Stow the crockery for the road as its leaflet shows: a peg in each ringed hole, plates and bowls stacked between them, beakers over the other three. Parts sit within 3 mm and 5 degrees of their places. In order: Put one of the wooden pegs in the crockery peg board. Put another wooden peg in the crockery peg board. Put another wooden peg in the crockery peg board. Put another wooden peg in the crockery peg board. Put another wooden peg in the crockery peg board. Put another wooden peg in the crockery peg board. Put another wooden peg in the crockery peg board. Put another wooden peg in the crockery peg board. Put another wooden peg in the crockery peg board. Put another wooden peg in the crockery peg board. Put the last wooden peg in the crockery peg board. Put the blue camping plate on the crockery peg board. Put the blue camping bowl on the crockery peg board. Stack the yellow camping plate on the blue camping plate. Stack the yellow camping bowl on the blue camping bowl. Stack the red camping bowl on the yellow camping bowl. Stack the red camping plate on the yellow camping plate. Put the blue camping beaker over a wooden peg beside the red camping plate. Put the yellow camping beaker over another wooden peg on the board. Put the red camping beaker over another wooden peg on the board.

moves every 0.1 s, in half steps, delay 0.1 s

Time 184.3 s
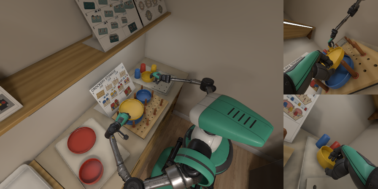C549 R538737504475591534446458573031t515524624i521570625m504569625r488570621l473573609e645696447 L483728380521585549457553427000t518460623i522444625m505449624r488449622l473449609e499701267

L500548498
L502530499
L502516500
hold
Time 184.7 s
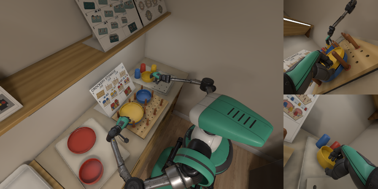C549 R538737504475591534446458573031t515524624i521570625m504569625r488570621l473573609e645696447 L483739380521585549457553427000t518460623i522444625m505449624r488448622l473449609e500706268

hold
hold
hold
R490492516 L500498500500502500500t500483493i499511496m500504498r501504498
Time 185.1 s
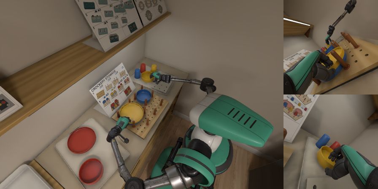C549 R538737504475591534446458573031t515524624i521570625m504569625r488570621l473573609e645696447 L483740380521585549457553427000t518460623i522444625m505449624r488449622l473449609e500706268

R482486531 Lt500501500i500501500m500501500r500501500
R482494531 L500498500500500500500i500499500m500499500r500499500l500499500
R486508523 Lt499501500i500499500m500498500r500498500l500498500
Lt499501500i500498500m500497500r500497500l500497500
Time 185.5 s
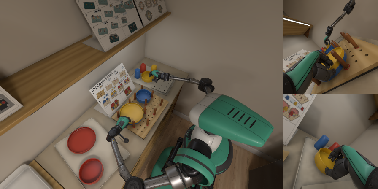C549 R535735509475591534446458573031t515524624i521570625m504569625r488570621l473573609e641697448 L483740380521585548456552427002t519462624i522443626m505448625r488448623l473449609e500706268

R499504504 L500492500t499502500i500498500m500497500r500497500l500496500
L500460498t498509500i500492499m500490500r500489500l498488501
L497422495498498500500t496516500i499487499m500486500r500486499l498484501
L491400486492492500500t497512501i499490500m499487501r500489499l499486500
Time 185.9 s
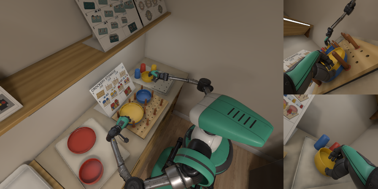C549 R535737511475591534446458573031t515524624i521570625m504569625r488570621l473573609e640698448 L483737380521585548456552427009t518465624i522439626m505443625r488443623l473443609e500705268

L486396474485486501500t498506501i499495500r500492499l501491500
L483396467483482502500l501496500
L481400467483482502500
L484420472485484501500
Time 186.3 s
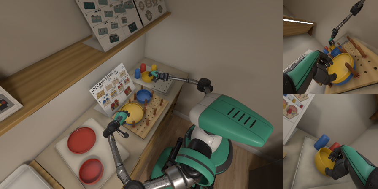C549 R535737511475591534446458573031t515524624i521570625m504569625r488570621l473573609e640698448 L480716375516589542463545419032t515477625i521430625m504431625r488430621l473428609e499694263

L489448479488488499500
L493476488
L497490495
hold
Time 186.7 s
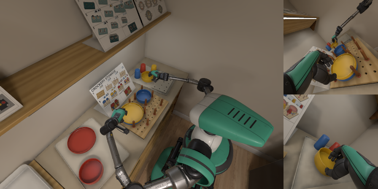C549 R535737511475591534446458573031t515524624i521570625m504569625r488570621l473573609e640698448 L477704370513593536470538412031t515476625i521430625m504430625r488430621l473428609e499687261

hold
R500512498t500502500i500499500m500498500r500498500l500498500 L500500500
R500526498t500504500i500497500m500496500r500496500l500495500
R500536498
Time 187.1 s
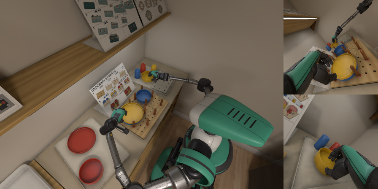C549 R535738511475591534446458573031t515524624i521570625m504569625r488570621l473572609e640698448 L477704370513593536470538412031t515476625i521430625m504430625r488430621l473428609e499687260

R502534500t500504500i500497500m499496500r500496500l500495500
R500526498t500503500i500497500m499496500r500496500l500495500
R500514500t500503500i500497500m500496500r500496500l500495500
R500506500t500503500i500497500m500495500r500496500l500495500
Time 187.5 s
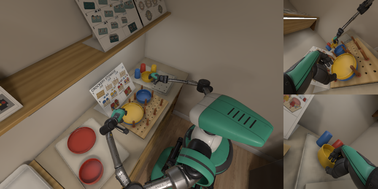C549 R535744510475591534446458573022t515529624i521566625m504564625r488565621l473566609e639701447 L477704370513593536470538412031t515476625i521430625m504430625r488430621l473428609e499687261

Rt500503500i500497500m500495500r500496500l500495500
Rt500503500i500497500m500495500r500496500l500495500
Rt500503500i500497500m500495500r500496500l500499500
Rt500504500i500496500m500495500r500496500l500501500
